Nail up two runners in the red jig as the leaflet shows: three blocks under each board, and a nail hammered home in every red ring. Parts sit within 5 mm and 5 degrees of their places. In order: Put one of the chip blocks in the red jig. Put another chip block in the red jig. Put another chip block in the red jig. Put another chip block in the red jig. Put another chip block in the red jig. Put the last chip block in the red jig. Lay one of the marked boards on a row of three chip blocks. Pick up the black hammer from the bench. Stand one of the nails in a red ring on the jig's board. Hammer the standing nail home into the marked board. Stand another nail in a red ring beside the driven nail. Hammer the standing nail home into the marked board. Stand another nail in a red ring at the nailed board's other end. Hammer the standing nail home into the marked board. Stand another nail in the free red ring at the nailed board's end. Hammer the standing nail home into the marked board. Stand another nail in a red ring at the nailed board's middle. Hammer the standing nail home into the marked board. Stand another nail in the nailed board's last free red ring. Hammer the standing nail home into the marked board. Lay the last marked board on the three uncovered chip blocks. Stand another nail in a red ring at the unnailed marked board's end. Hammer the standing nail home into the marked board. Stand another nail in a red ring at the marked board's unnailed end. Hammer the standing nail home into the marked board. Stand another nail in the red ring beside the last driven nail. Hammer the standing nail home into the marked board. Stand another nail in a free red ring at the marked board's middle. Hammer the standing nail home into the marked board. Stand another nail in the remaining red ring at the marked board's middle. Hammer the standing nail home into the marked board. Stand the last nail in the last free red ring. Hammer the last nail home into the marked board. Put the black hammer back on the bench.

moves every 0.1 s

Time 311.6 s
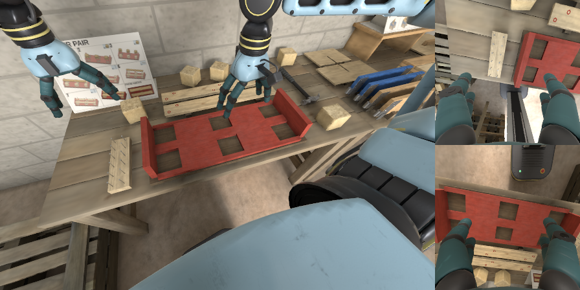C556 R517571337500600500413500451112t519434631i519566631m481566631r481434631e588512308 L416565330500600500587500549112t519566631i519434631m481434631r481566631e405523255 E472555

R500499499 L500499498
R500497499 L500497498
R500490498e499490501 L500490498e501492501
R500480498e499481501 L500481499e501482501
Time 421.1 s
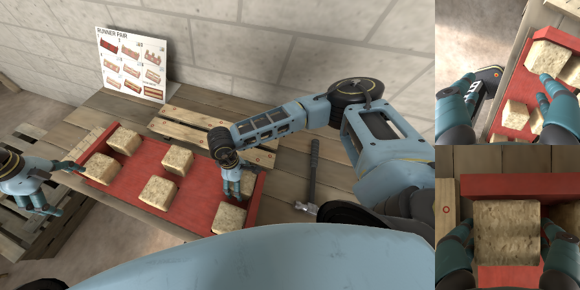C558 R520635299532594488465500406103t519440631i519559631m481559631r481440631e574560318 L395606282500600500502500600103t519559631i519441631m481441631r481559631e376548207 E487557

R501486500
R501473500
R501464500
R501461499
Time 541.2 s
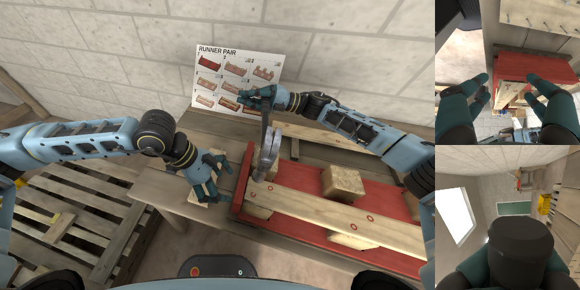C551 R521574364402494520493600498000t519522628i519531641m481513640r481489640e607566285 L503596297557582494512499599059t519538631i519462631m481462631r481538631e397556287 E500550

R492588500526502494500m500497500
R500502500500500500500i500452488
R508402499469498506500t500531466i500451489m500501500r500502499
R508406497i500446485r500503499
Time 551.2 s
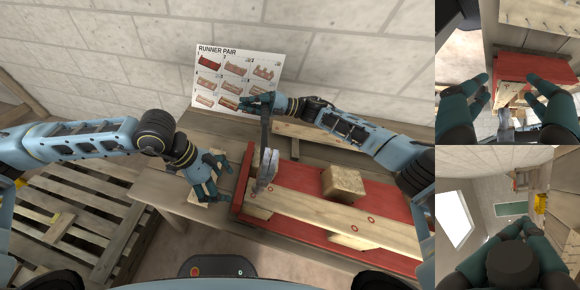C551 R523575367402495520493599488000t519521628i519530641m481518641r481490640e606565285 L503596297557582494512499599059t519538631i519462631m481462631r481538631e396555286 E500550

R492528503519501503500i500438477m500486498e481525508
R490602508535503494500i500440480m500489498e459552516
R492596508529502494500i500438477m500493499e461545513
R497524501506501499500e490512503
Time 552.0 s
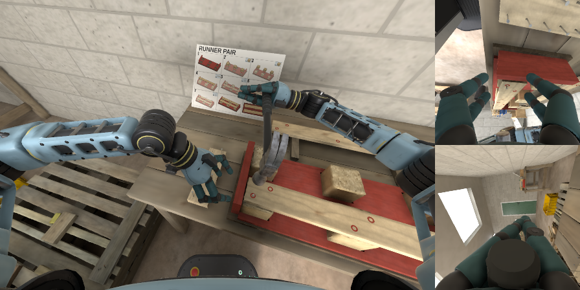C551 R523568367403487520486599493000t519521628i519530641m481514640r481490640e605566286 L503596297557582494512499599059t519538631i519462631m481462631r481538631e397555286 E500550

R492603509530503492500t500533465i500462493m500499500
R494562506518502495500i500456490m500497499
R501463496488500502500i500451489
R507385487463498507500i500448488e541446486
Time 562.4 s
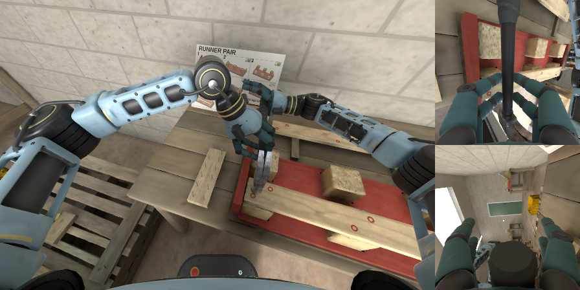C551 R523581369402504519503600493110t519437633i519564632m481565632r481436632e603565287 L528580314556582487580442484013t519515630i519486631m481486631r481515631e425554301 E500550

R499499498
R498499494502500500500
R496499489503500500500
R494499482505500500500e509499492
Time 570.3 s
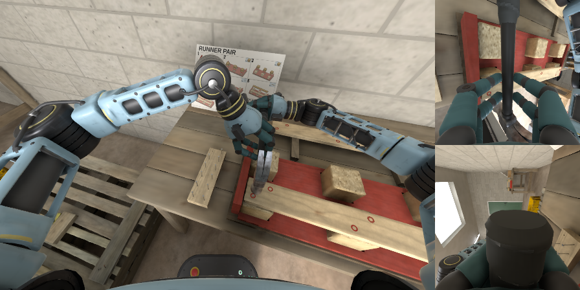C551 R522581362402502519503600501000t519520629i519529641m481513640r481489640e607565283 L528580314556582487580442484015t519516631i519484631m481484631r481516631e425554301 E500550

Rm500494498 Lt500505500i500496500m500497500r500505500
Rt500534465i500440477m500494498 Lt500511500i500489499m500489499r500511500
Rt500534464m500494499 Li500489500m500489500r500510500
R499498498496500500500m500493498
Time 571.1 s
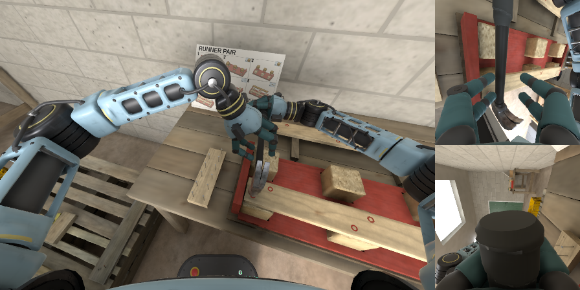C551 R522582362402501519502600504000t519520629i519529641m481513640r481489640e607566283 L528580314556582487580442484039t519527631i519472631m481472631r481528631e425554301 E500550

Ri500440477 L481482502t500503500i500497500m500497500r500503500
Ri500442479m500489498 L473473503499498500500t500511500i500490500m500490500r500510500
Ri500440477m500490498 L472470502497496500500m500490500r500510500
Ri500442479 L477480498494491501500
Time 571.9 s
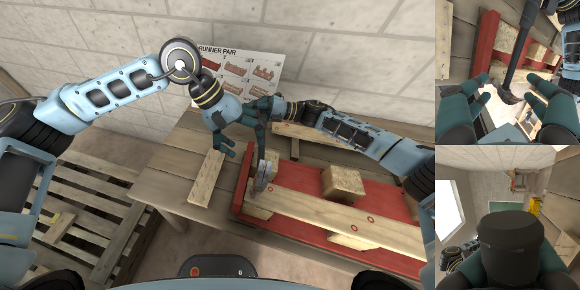C551 R522582362402501519502600504000t519520629i519529641m481512640r481489640e607566283 L516573313557581488582444509059t519538631i519463631m481462631r481538631e414550297 E500550

Ri500440477m500491498 L491513489487481503500
Ri500442479 L491514488487481502500
Ri500440477 L491513488487481502500
Ri500442479m500490497 L491513488488481502500
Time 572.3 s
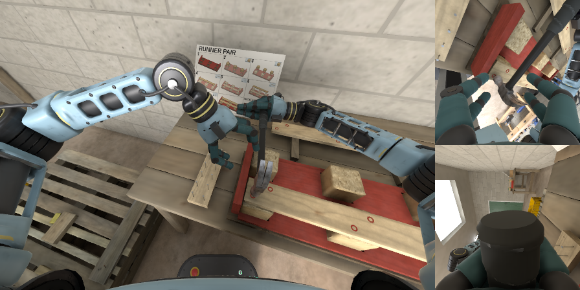C551 R522582362402501519502600504000t519520629i519529641m481512640r481489640e607566283 L513578309558581489578449537059t519538631i519463631m481462631r481538631e410552295 E500550

Ri500440477m500489497 L492513488488481503500
Ri500442479m500489497 L492513489487480503500
Ri500440477 L492514489487480503500
Ri500442479 L491513489487481502500
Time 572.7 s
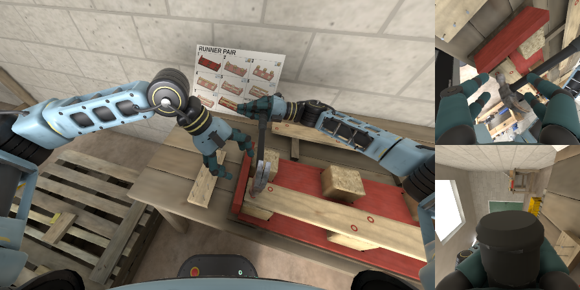C551 R522582362402501519502600504000t519520629i519529641m481509639r481489640e607566283 L511583306558581491567459562059t519538631i519463631m481462631r481538631e406553293 E500550

Ri500440477 L491513488487481502500
Ri500442479 L491513488487481503500
Ri500440477 L492513488487481503500
Ri500442479 L492513489488481503500
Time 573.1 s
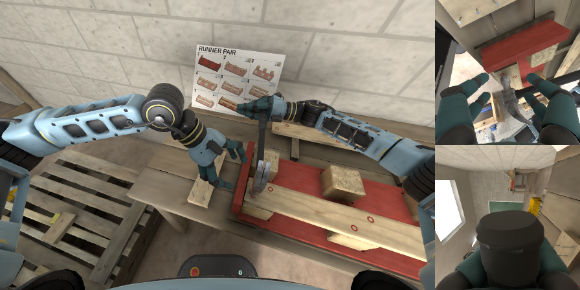C551 R522582362402501519502600504000t519520629i519529641m481508639r481489640e607566283 L508587302558581492551472581059t519538631i519463631m481462631r481538631e402554290 E500550

Ri500440477 L492513488487481502500
Ri500442479 L492514489488481503500
Ri500440477m500492499 L492513488487481503500
R500504497492500501500i500442479 L492513489487481503500
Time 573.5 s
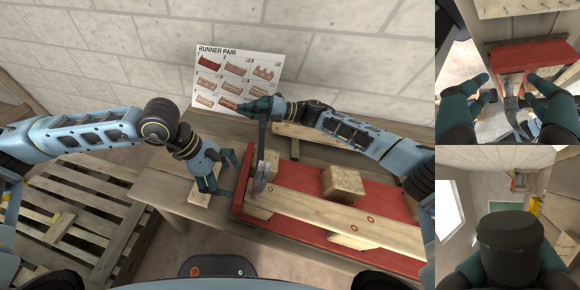C551 R522582362402501519502600504000t519520629i519529641m481509639r481489640e607566283 L505592299557582493530487594059t519538631i519463631m481462631r481538631e399555288 E500550

R501512496487501503500i500440477m500491498 L492513489487481502500
R501513495487501503500i500442479m500491498 L494510491491485502500
R501508497490501502500i500440477m500490498 L496506494495492501500
Ri500442479m500491498
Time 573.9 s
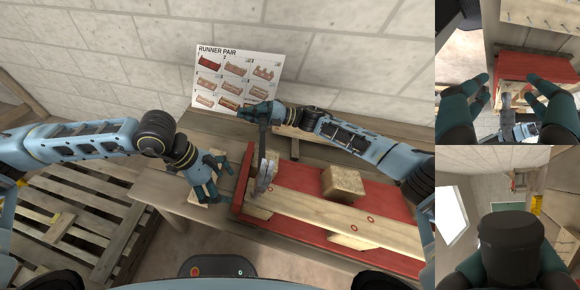C551 R522586362402499520498600496000t519520629i519529641m481511640r481489640e607568283 L503596296557582494512499599059t519538631i519463631m481462631r481538631e397556286 E500550

Ri500440477
Ri500442479
R499496498i500440477m500488497
R498462497489499503500i500442479
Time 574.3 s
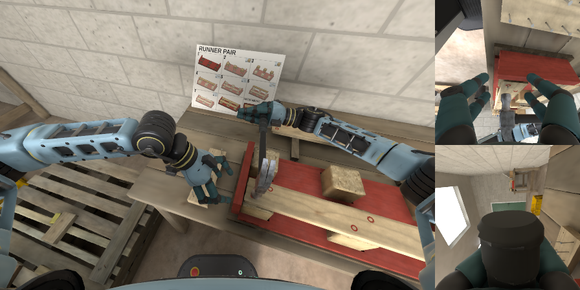C551 R522586361402499520498600495000t519520629i519529641m481511640r481490640e607568283 L503596296557582493512500599059t519538631i519463631m481462631r481538631e397556286 E500550

R497418495483498507500i500440477
R493460499498500504500i500458490e502488502
R489556506525502495500i500469495e478532510 Le500496501
R490598508531503492500t500534464e471548511
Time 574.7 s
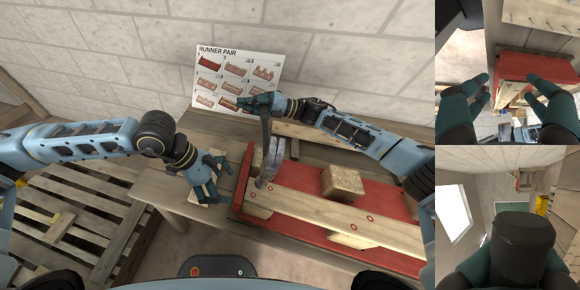C551 R520583363402495519496600506000t519522628i519532641m481504638r481489640e608566284 L503596296557582494512499599059t519538631i519463631m481462631r481538631e397556287 E500550

R495559505517502496500i500462493m500496499e483529505
R502467496488500502500i500458492e511482497
R507395487465497507500i500455491m500501500r500499500e527448492
R505438491480498503500i500453489m500502500e516469495 L500498496
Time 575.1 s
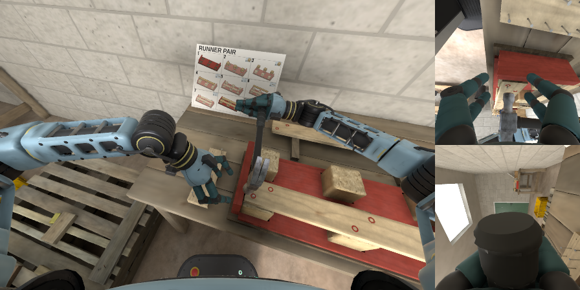C551 R521572362402494519493600496000t519522627i519532641m481511640r481489640e607567283 L503596296557582493512500599059t519538631i519463631m481462631r481538631e396555285 E500550

R497543502513501496500i500466495m500498500r500501500e485522505
R493595508526503492500i500467496m500499500e473545510
R495559506516502496500i500461493m500503501e483528505
R501466497488500502500i500456492e510482498
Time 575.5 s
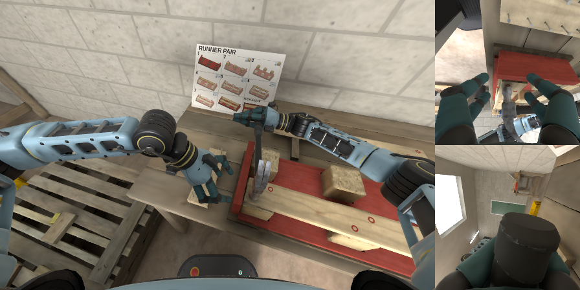C551 R519592363402495520497599513000t519523627i519534641m481509640r481489640e603574284 L503596296557582493512500599059t519538631i519463631m481462631r481538631e397555285 E500550

R506395487466498507500i500454491r500499500e527448492
R504438491481499504500i500455492m500499500e516470496
R496543502513501497500i500465495m500492499r500499500e485522505
R493594507527502492500i500461494m500493498r500501500e472546510
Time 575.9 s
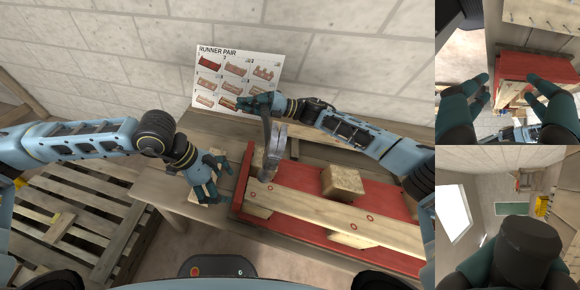C551 R520583364402495519496600506000t519523627i519533641m481511640r481488640e607566285 L503596296557582494512499599059t519538631i519463631m481462631r481538631e397555287 E500550

R496559505516501496500i500458492m500498499r500501500e483528505
R502465497488500502500i500455491m500501500e511482496
R506394488466498507500i500453490m500501500r500502499e528447491
R503438491481499504500i500454491m500499500r500499500e516470495
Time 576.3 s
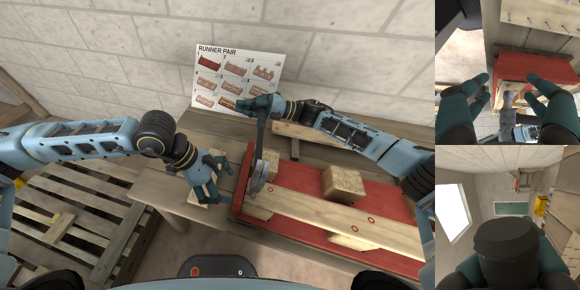C551 R521572362402494519493600495000t519523627i519532641m481518641r481490640e607567283 L503596296557582493512500599059t519538631i519463631m481462631r481538631e397555286 E500550

R496543502514502497500i500462494m500497500r500500499e485523505
R493594507527503492500i500461493m500497500e473547509
R496559505516502496500i500458492m500497500e484527505
R502466496488500502500i500455491m500498500
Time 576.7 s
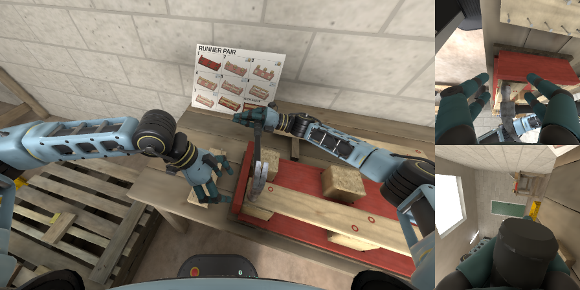C551 R519592363402495520497599513000t519524627i519534641m481512640r481490639e602574284 L503596296557582493512500599059t519538631i519463631m481462631r481538631e397555285 E500550

R506394488466497507500r500500501
R504438491481499503500i500450488m500498499
R496543502513501496500i500465495m500491499e484523506
R493594508527502493500i500462494m500492498e471545511
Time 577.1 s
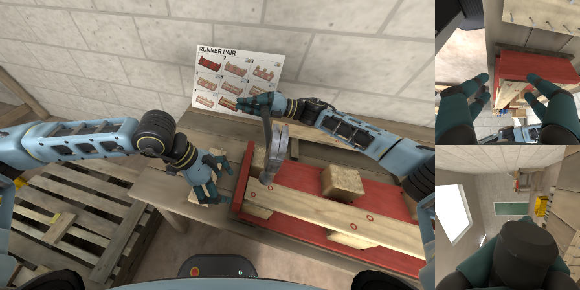C551 R520583364402495520497600506000t519524627i519534641m481512640r481489640e607567285 L503596296557582494512499599059t519538631i519463631m481462631r481538631e397555287 E500550

R496558506516501496500i500461494m500497499r500502499
R502466497488500502500i500455492m500499500r500499500
R506395487466498507500i500455492r500501500
R503438490481499504500i500449489r500499500e516471495
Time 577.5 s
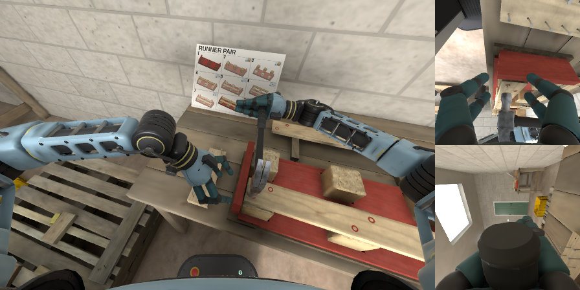C551 R520579362402495519495600500000t519523627i519533641m481518641r481490640e607567283 L503596296557582493512500599059t519538631i519463631m481462631r481538631e397555285 E500550

R496543502514502497500i500449488m500494499e485521506
R493594508527503492500i500446486
R495559506516502496500i500444484m500497499r500502499
R502467497488500502500i500442483r500501500
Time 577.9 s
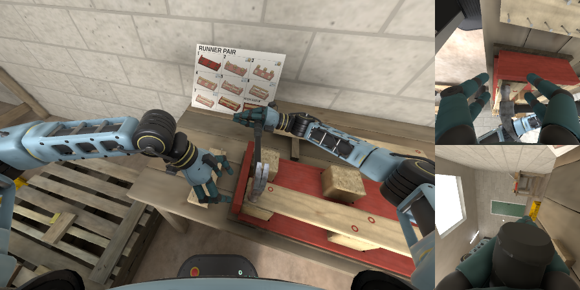C551 R519592364402495520497599513000t519523627i519532641m481511640r481491640e602574284 L503596296557582493512500599059t519538631i519463631m481462631r481538631e397555285 E500550

R506397487466497507500i500440481r500498500
R504439491481499504500i500439479r500499500e516471495
R496544502514502497500i500451487m500496500e484521507
R493594508527503492500i500452488m500496500
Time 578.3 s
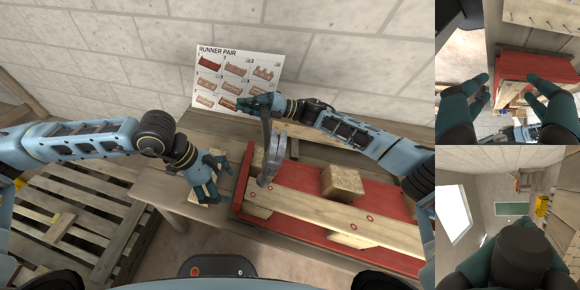C551 R520584364402495520496600506000t519522627i519532641m481512640r481489640e607567285 L503596296557582494512499599059t519538631i519463631m481462631r481538631e397555287 E500550

R496560506517501495500m500497500
R502500499493500498500i500447485m500499500
R508471492476500498500i500447486m500499500
R509472492475500498500i500442482m500502500
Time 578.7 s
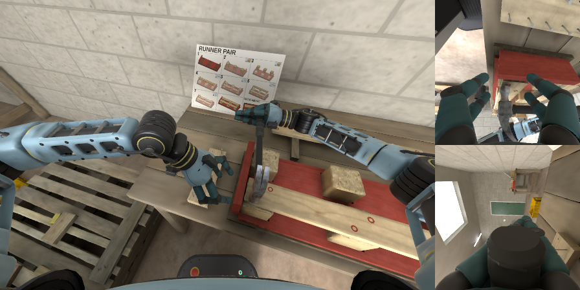C551 R521588363402499519499600500000t519522628i519532641m481516641r481490640e605571284 L503596296557582493512500599059t519538631i519463631m481462631r481538631e397555286 E500550

Ri500443483m500501500
Ri500439479
Ri500440481m500495499
R499498499496500500500i500438478m500492499
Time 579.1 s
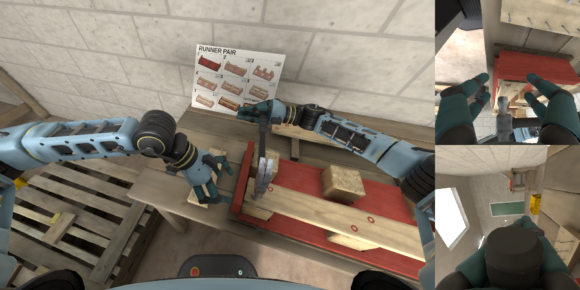C551 R522586363402501519500600493000t519522628i519531641m481519641r481490640e607567283 L503596296557582493512500599059t519538631i519463631m481462631r481538631e397555286 E500550

R499496498i500440480m500490499
R500465498491500505500i500438477m500486497
R501425499487500513500
R497467504503500510500m500485497e496500504
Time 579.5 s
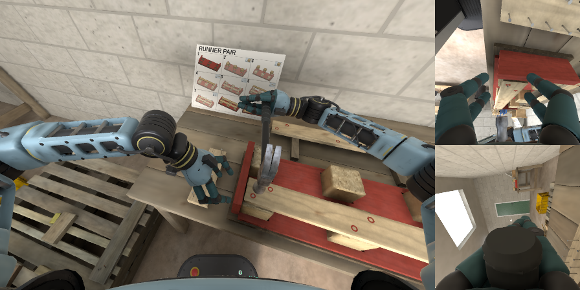C551 R522571363402493520491599489000t519521628i519530641m481513640r481490640e608565283 L503596296557582493512500599059t519538631i519463631m481462631r481538631e397555286 E500550

R492561510528502500500m500490498e469539514
R490608510536503493500i500440479m500492498e459554515
R493580506i500439477m500495499
R500481497492500501500i500440479m500498500
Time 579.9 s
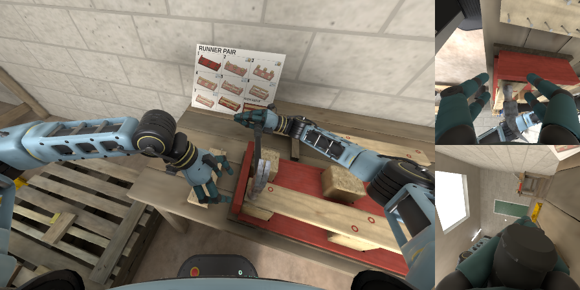C551 R520596366402490519493598519000t519522628i519531641m481503638r481486640e598577286 L503596296557582493512500599059t519538631i519463631m481462631r481538631e397555285 E500550

R506391488464498507500i500438477m500504501e537447489
R505422490478499505500i500440479m500507502e527462492
R498532499512502497500i500443481e487516505
R493599506529503492500i500459491e464547511
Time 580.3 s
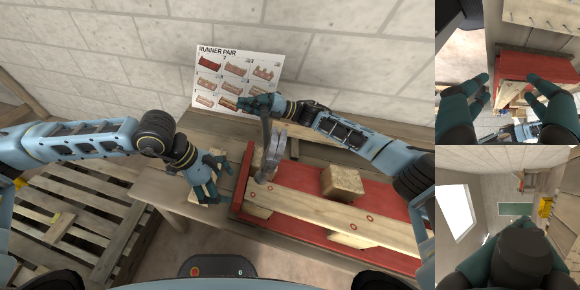C551 R521584366402490520491599508000t519521628i519530641m481511640r481488640e605569286 L503596296557582494512499599059t519538631i519463631m481462631r481538631e397555287 E500550

R494579506
R500480498493500501500i500453489
R506390488465497507500e537446489
R505418489477498505500i500446486e527462492
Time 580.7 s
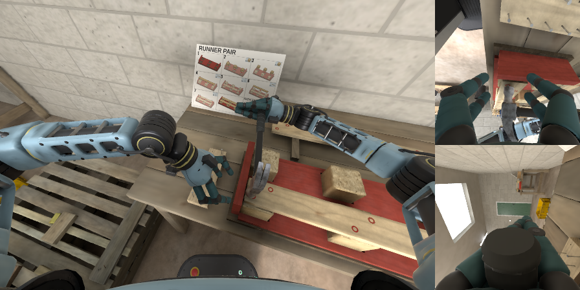C551 R521583365402490520491600504000t519523627i519533641m481515641r481489640e604571284 L503596296557582493512500599059t519538631i519463631m481462631r481538631e397555285 E500550

R498526499511501498500i500451489e488514505
R493598506529503492500i500459492m500492498e464547512
R494583507525502494500i500456491m500497499e468539509
R500490500497501500500i500453490m500501500e505495498
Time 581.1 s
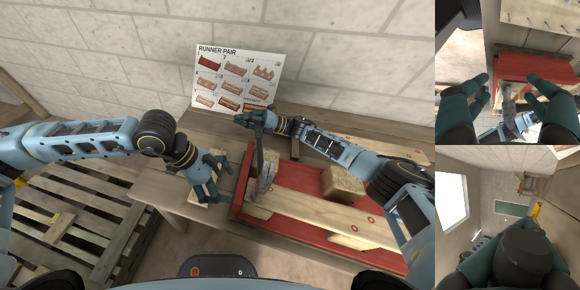C551 R520597366402490519493598518000t519524627i519534641m481510639r481486640e598578286 L503596296557582493512500599059t519538631i519463631m481462631r481538631e397555285 E500550

R506395490467498506500i500450489m500501500e536449489
R506412489476499505500e531458490
R498516498509502498500i500445486m500498500e493508503
R492594506528503493500i500455490m500492499
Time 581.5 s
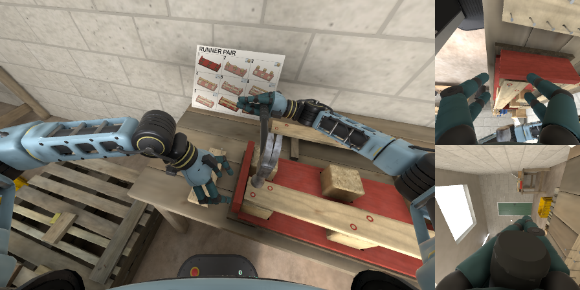C551 R522577365402490520490600501000t519523627i519533641m481513640r481489640e606568286 L503596296557582494512499599059t519538631i519463631m481462631r481538631e397555287 E500550

R493586508526502494500i500452489
R499501500499500500500i500449488m500499500
R507401490469498506500i500446486
R507404488473498506500i500447487r500503500
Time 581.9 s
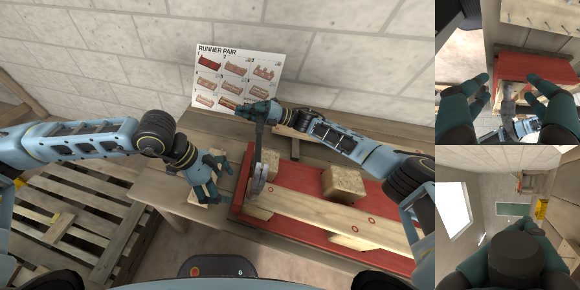C551 R522579365402491520491600501000t519522628i519532641m481518641r481489640e603572285 L503596296557582493512500599059t519538631i519463631m481462631r481538631e397555286 E500550

R500502497505501499500i500442483m500501500r500502500e497502502
R493588505527502493500i500455490m500494499
R493590508527502494500i500453489m500495499
R498514501504501499500i500450488m500497499r500499500
